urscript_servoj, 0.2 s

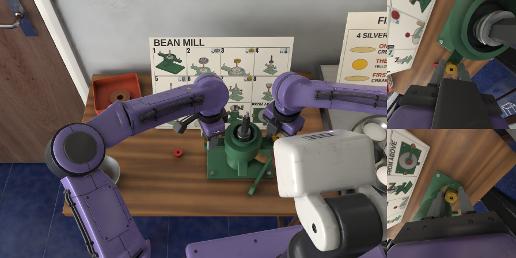R joints 111 45 78 115 -43 -104 -22, 432 -128 131, -1 0 -100, -84 -54 1, 35. L joints 126 23 59 102 -35 -85 10, 465 59 131, 0 0 -100, -98 -20 0, 34. Torso joints 628. Base. Camera -34 160 979, 54 -6 -84, -16 -99 -3
servoj([1.9287, 0.7791, 1.3528, 2.0095, -0.7455, -1.8109, -0.3808]) # right
rq_move(161) # right
servoj([2.1950, 0.4068, 1.0341, 1.7769, -0.6081, -1.4798, 0.1772]) # left
rq_move(162) # left
set_torso([0.628])
set_base([0.000, 0.000, 0.0000])

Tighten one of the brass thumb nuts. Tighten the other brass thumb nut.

servoj([1.8162, 0.7901, 1.4735, 2.0097, -0.7565, -1.9109, -0.9780]) # right
servoj([2.3186, 0.3273, 0.8944, 1.7742, -0.5052, -1.3561, 0.7163]) # left
set_base([0.000, 0.000, -0.0003])
